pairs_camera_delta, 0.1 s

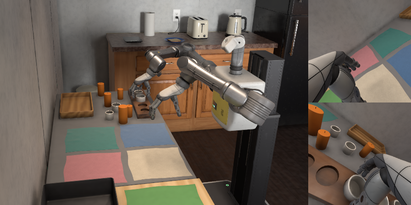R -84 -43 2200, -3 93 38, -99 2 -12, 73, tips 11 6 134, 26 95 136, 7 95 135, -11 44 71. L 50 51 1548, -3 93 38, 98 -6 21, 104, tips 9 10 133, 25 -112 135, 7 -113 135, -11 -113 131. Base. Camera 853, 3 -93 -38

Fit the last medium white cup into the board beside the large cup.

R: position x=+1 y=-19 z=-8 grip=+1 thumb thumb_x=+0 thumb_y=+0 thumb_z=+0 index index_x=+0 index_y=+0 index_z=+0 middle middle_x=+0 middle_y=+1 middle_z=+0 ring ring_x=+0 ring_y=+0 ring_z=-1 | L: position x=+0 y=+0 z=+0 | base forward=+0 left=+0 turn_left=+0.0
